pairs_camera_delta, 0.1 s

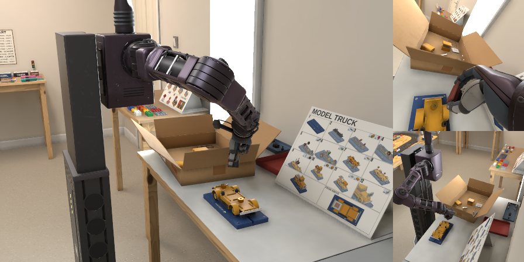R 112 92 1261, -20 93 32, 20 -28 94, 39, tips 12 12 105, 20 64 105, 6 64 106, -9 36 47, -18 35 42. Base. Camera 575, -1 -96 -28

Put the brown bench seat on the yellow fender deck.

position x=+1 y=+18 z=-17 rotation rx=-0.3 ry=+14.4 rz=+4.3 grip=-15 thumb thumb_x=+1 thumb_y=+16 thumb_z=-2 index index_x=-1 index_y=-7 index_z=-1 middle middle_x=+0 middle_y=-8 middle_z=-2 ring ring_x=+0 ring_y=-1 ring_z=+1 little little_x=+0 little_y=+0 little_z=+0 | base forward=+0 left=+0 turn_left=+0.0
